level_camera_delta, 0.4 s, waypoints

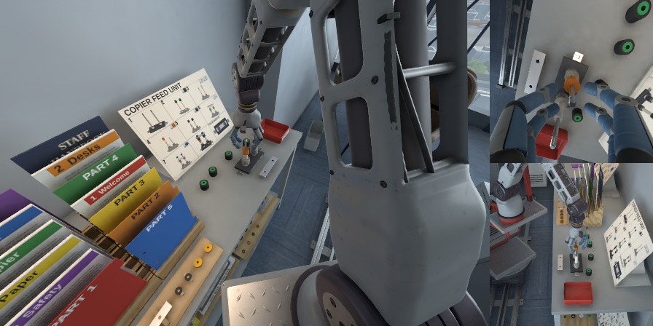R 7 460 529, 0 100 1, -99 0 14, 39, tips 18 -28 147, 18 28 147, -18 28 146, -18 -28 146. Head -9 47. Camera 574, 0 73 68, 100 0 0

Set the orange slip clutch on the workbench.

R499517500500500500488t500507500i500493500m500493500r500507500 E499500
